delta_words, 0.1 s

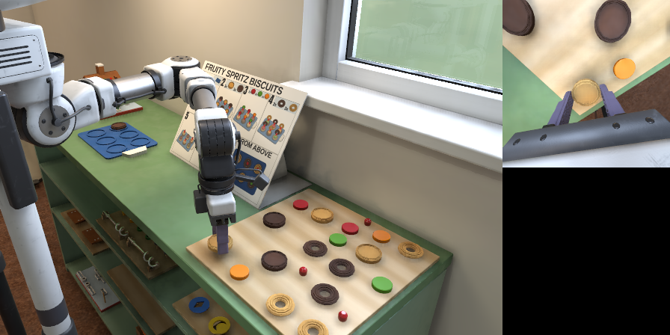R -61 518 678, 1 100 0, 24 0 -97, 50. Camera 560, 0 46 89, 100 0 0

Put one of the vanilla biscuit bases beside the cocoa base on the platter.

R left 5 up 27 away 22 ccw 2 tipleft 1 close 2
